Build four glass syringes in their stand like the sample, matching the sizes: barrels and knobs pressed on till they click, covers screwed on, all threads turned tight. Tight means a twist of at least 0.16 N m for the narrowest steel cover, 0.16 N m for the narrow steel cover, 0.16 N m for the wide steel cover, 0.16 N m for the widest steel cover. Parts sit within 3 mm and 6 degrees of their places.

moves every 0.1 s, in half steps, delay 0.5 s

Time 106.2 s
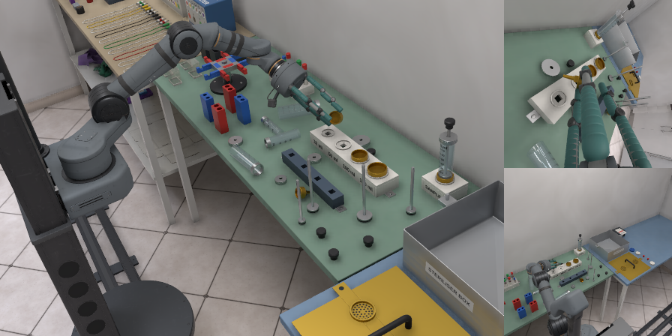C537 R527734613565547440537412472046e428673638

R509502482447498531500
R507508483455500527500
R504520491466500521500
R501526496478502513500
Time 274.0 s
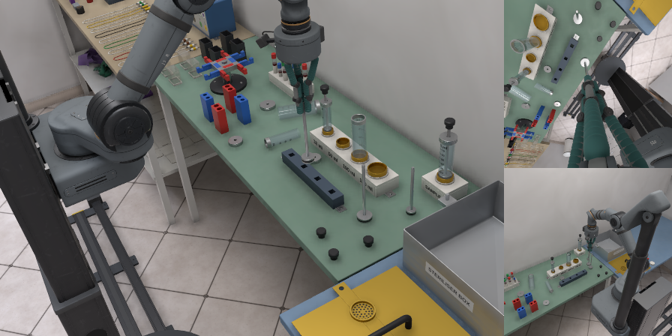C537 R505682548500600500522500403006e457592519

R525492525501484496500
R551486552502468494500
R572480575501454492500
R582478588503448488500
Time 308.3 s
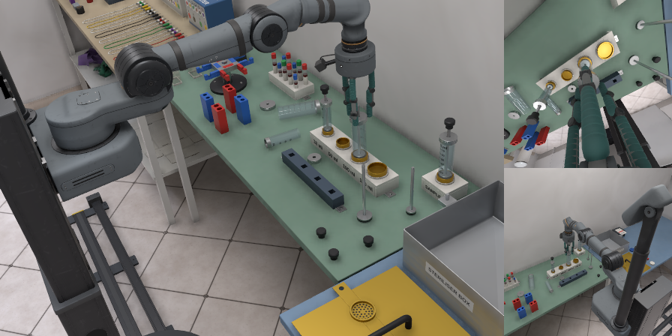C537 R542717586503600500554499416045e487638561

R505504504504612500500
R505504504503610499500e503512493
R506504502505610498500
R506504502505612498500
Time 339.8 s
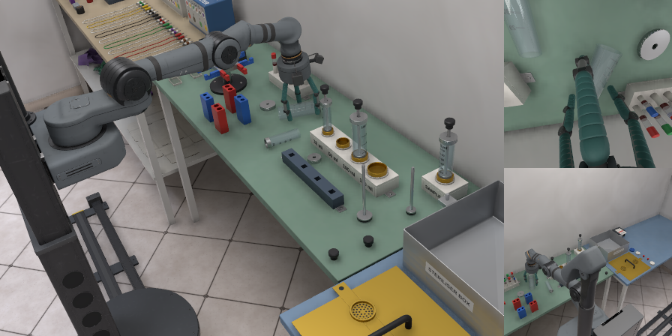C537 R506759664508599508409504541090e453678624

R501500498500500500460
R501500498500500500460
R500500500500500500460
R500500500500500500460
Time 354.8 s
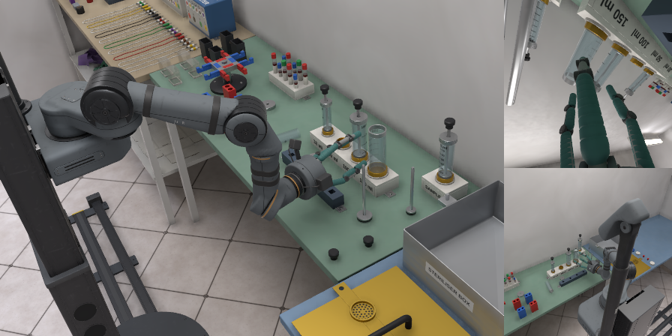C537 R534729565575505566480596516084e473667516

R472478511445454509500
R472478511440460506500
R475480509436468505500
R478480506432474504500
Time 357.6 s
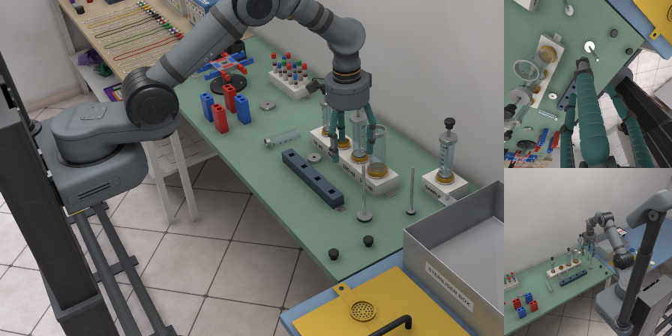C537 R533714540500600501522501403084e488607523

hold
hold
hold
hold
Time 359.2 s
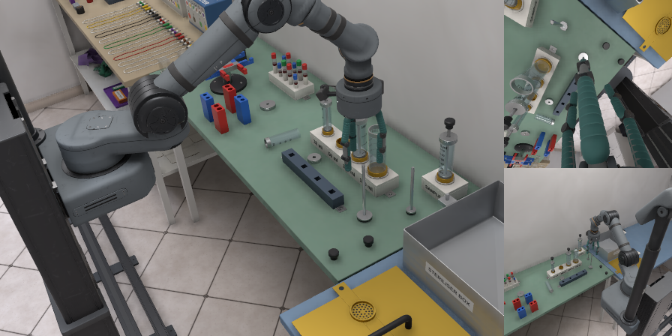C537 R536714535500600500523500403072e490607520

hold
R504508500
R511520500
R511530500
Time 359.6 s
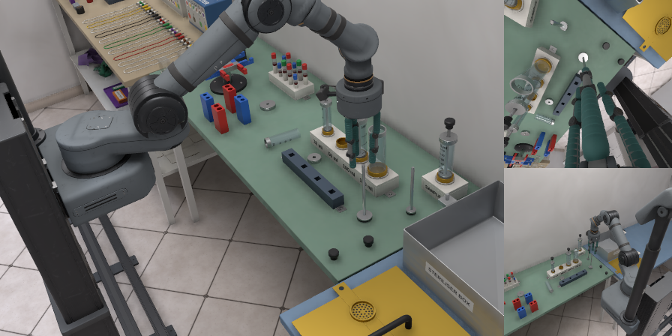C537 R536714535500600500523500403032e490607520

R506532500
R503530499
R500530500
R500524500
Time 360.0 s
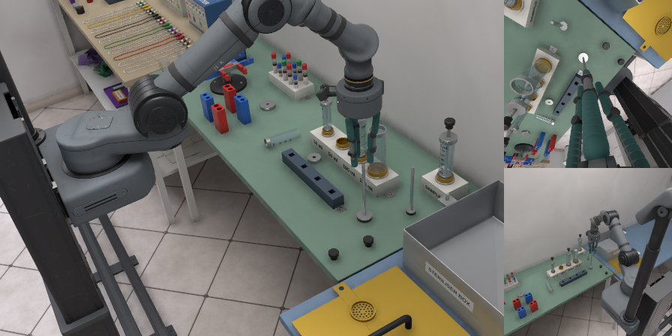C537 R536715535500600500523500403030e490607520

R500512500
hold
hold
R500498500500500500470
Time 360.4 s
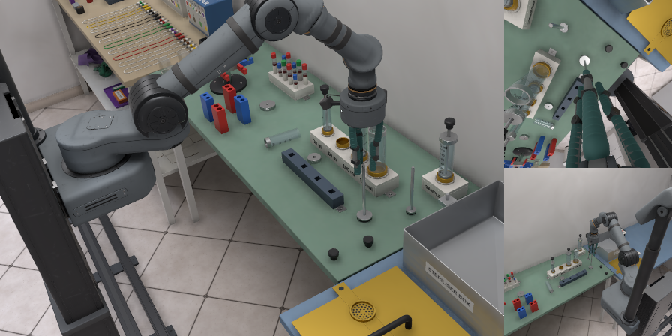C537 R538722535500600500523500403030e493613521

R500500500
hold
hold
hold
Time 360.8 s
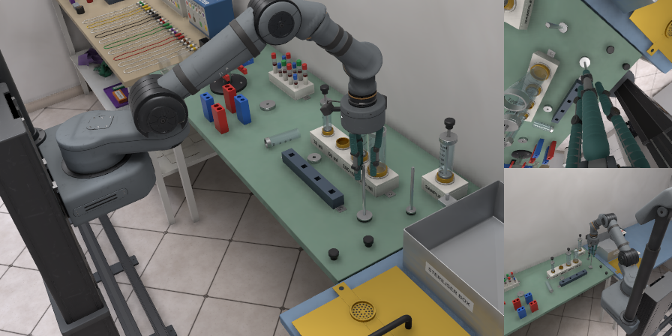C537 R538725535500600500523500403030e494614521

hold
hold
hold
hold
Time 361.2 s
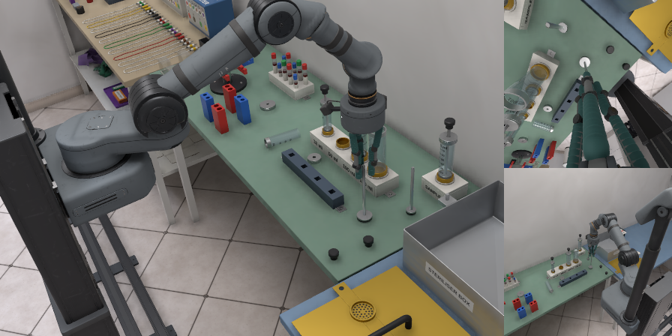C537 R538725535500600500523500403014e494614521

hold
hold
hold
R500480500
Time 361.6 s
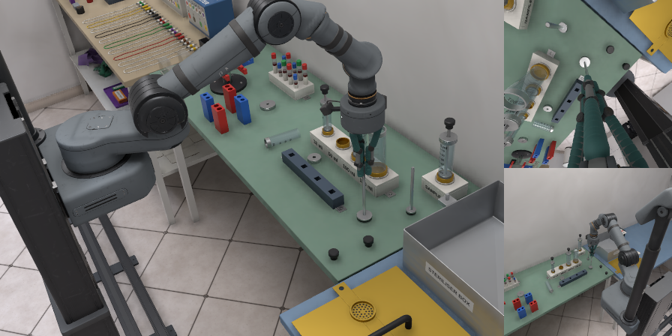C537 R538725535500600500523500403007e494614521

R500464500
R500472500
R500488500
hold
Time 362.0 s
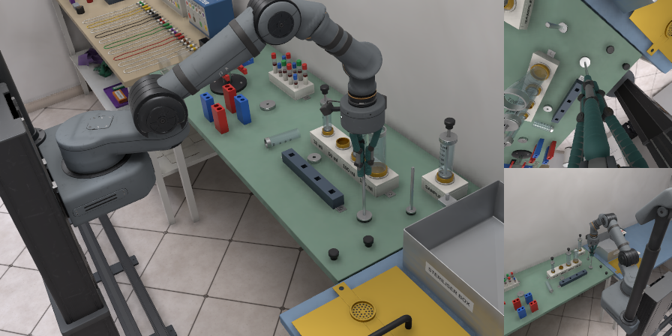C537 R538725535500600500523500403007e494614521

hold
hold
R498490499e500490500
R500478500e500478500
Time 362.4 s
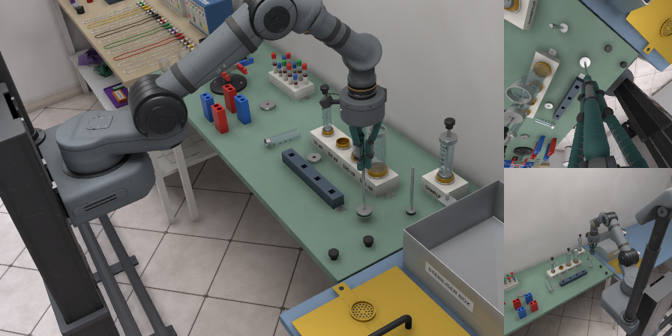C537 R538720535500600500523500403007e492611521

R500472500e500472500
R500478500e500478500
hold
hold
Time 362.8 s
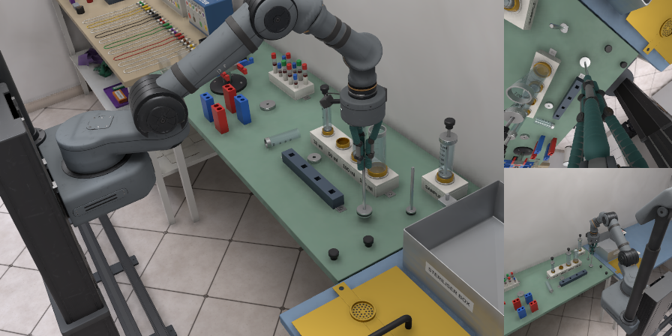C537 R538719535500600500523500403007e492610521

hold
hold
R493474508501490498500
R488448519501480496500
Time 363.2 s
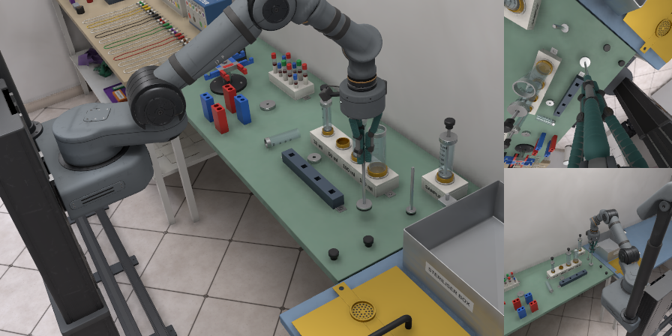C537 R538714535500600500523500403007e492606521

R489428528502472494500
R491418535502466494500
R498414542502464494500
R505416547500464494500
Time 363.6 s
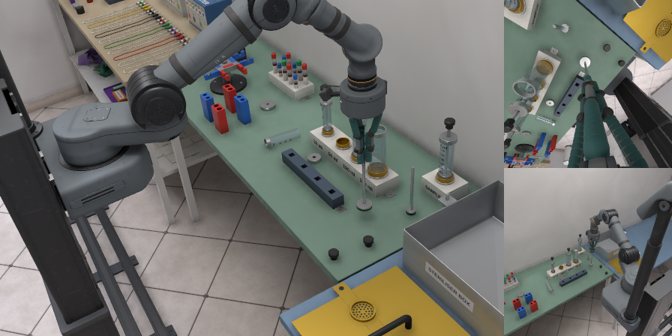C537 R538714535500600500524500403007e492606521

R514418553500462494500
R519424557500462494500
R529428558501464492500
R534438561501466492500
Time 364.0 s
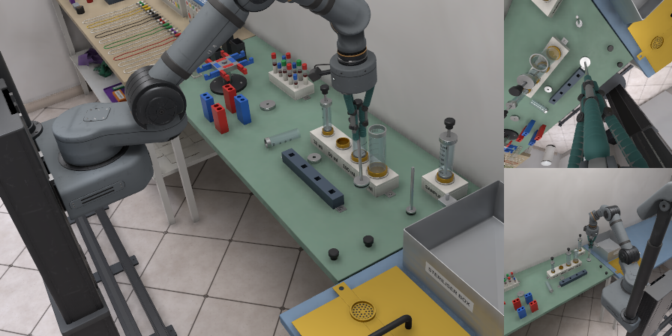C537 R536696543505600503548500412007e483594522

R539456558498468493500
R542476553498472493500
R531506536500480494500
R519528516500488494500
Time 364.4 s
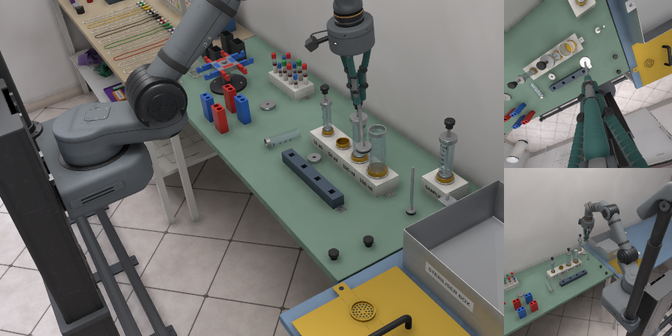C537 R538680553509600504568497427007e480592525

R507524503
hold
hold
hold
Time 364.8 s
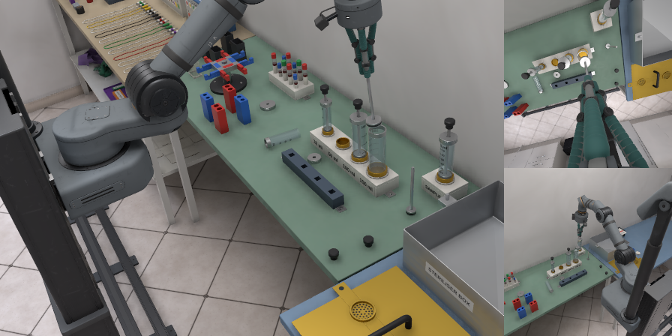C537 R546673565512599506583494444007e484597534

R499508502
R497514501
R498512499
R499504497
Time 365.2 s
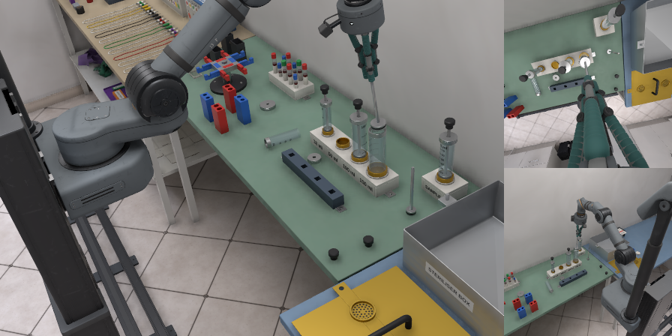C537 R547677566514599507584492447007e485600535

R495504496
R494502498
R494502498
R494504498
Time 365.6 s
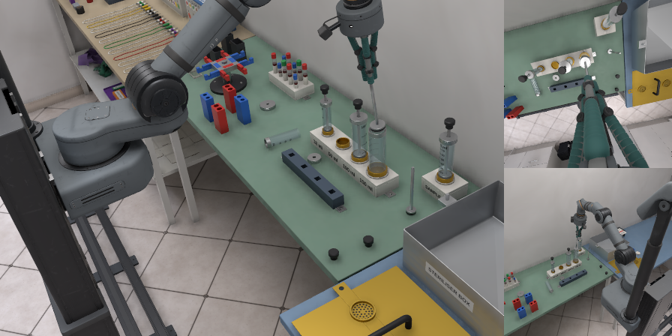C537 R547679567514599507584492447007e485600535

R500508500499500502500
R504510501498500506500
R505508504
hold
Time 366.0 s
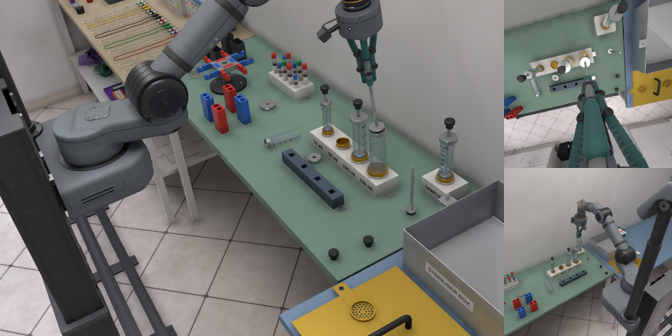C537 R546679566514599507584492447007e484599535

R498504499
hold
R500506500
R509512504497500507500
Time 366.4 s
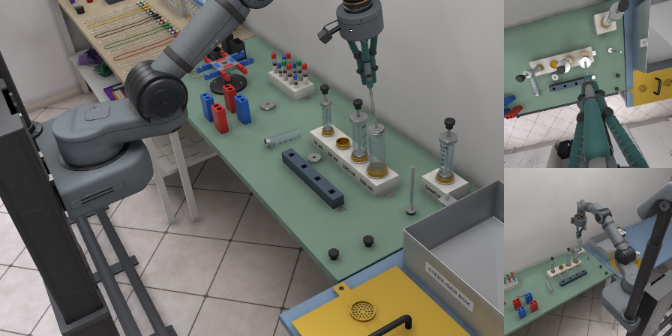C537 R547681566512599506584493447007e485600535

R516520508495500513500
R513534510494500509500
R506546507
R503552503497500501500
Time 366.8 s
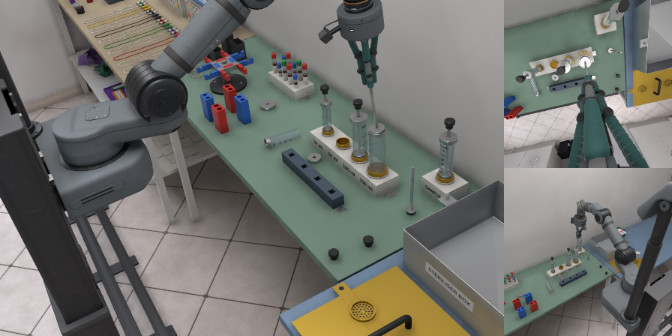C537 R547681566512599506584493447007e486601535

R504560501
R507568503499500504500
R507570503
R507568503499500504500
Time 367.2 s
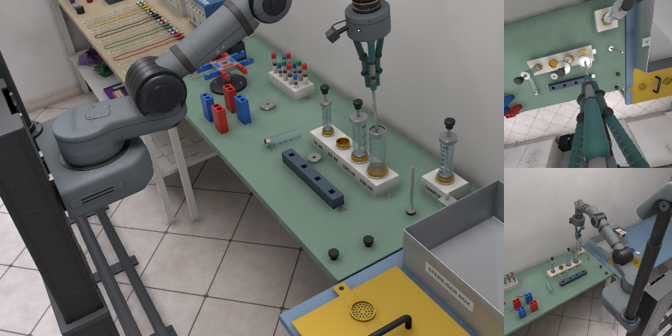C537 R549685568507600503585496447007e491611540

R506566502499500504500
R506568502
R507568503499500504500
R506558502
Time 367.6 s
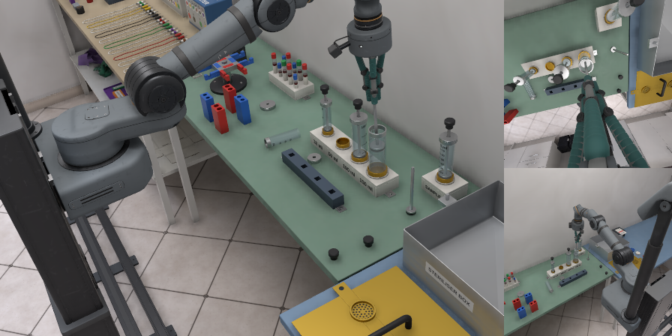C537 R550696568506600502585496447007e492617541

R502546501
R500528500
hold
hold
